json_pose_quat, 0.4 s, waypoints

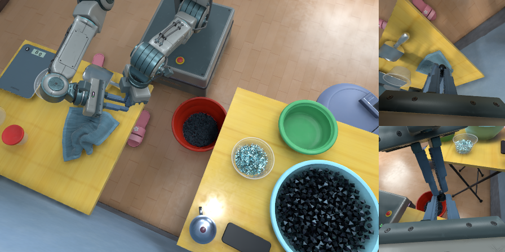R 663 73 151, -28 77 -58, 94 34 0, 16. L 653 89 176, 30 -36 -88, 77 64 0, 7. Camera 883 411 919, -28 -14 -95, -36 93 -3
{"right": {"position": [0.663, 0.073, 0.151], "rotation": [0.377, -0.511, -0.727, -0.262], "gripper": 0.016}, "left": {"position": [0.653, 0.089, 0.176], "rotation": [0.220, 0.410, 0.879, -0.104], "gripper": 0.007}}

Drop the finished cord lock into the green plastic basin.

{"right": {"position": [0.663, 0.073, 0.156], "rotation": [0.377, -0.510, -0.727, -0.262], "gripper": 0.000}, "left": {"position": [0.653, 0.090, 0.167], "rotation": [0.221, 0.410, 0.879, -0.104], "gripper": 0.005}}
